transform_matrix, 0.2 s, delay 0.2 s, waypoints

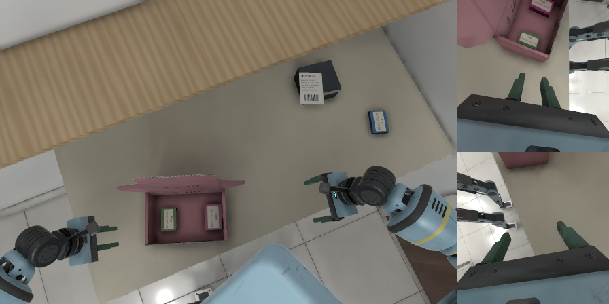R 395 -290 144, 1 46 -89, 100 1 1, 95. L 401 278 145, 0 -46 -89, -100 0 0, 32. Base. Camera 353 -29 1069, 24 -5 -97, -18 -98 1
right matrix: -0.011 1.000 0.007 0.395 0.887 0.006 0.462 -0.290 0.462 0.011 -0.887 0.144; gripper: 0.095
left matrix: 0.002 -1.000 -0.002 0.401 -0.886 0.000 -0.464 0.278 0.464 0.003 -0.886 0.145; gripper: 0.032
base: 0.000 0.000 0.000

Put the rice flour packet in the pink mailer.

right matrix: -0.010 1.000 0.006 0.395 0.887 0.006 0.462 -0.288 0.462 0.010 -0.887 0.144
left matrix: 0.009 -1.000 0.002 0.400 -0.885 -0.009 -0.465 0.279 0.465 0.002 -0.886 0.144
base: 0.007 -0.058 0.002
